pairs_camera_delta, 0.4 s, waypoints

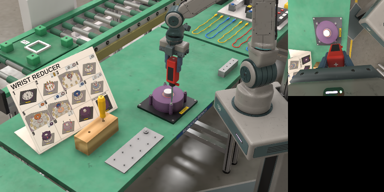R 120 -118 1674, 0 81 59, 84 32 -44, 42. Base. Camera 1152, 0 -81 -59

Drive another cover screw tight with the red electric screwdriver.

position x=+1 y=+6 z=+4 grip=-10 | base forward=+0 left=+0 turn_left=+0.0
